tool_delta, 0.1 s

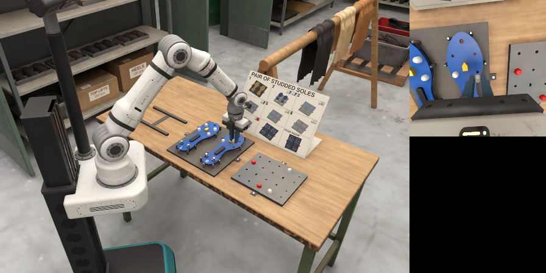R 136 956 1274, 1 100 0, 77 0 -64, 15. Base. Camera 1022, 0 59 80, 100 0 0

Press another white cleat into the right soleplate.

R501499516500500500485 B500500500
